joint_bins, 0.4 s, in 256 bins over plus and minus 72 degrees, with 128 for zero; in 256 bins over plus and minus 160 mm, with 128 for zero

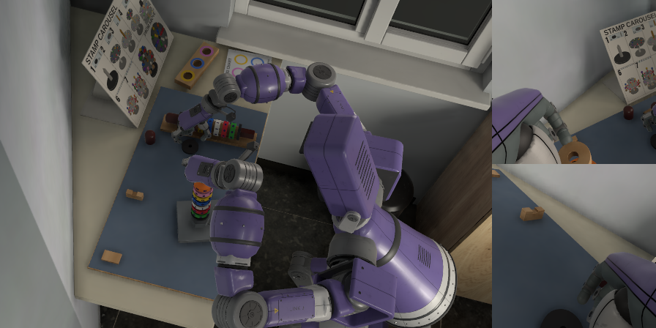R joints 123 63 -83 94 91 -56 9, 604 -249 40, -6 13 -99, 91 42 0, 37, tips 15 11 113, 15 83 115, 6 44 74, -10 40 66. L joints 151 33 -72 105 88 -85 78, 510 -2 287, -3 -34 -94, -100 9 0, 19, tips 17 -23 107, 17 -69 107, 6 -45 64, -11 -42 57. Torso joints 244. Base. Camera 390 740 1539, 2 -54 -84, -97 -21 12

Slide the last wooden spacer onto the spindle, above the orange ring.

128 128 128 128 128 128 128 99 128 128 128 128 128 128 128 128 128 128 128 128 127 129 127 130 125 128 128 8 128 128 128 128 128 128 128 128 128 128 128 128 128 128 128 128
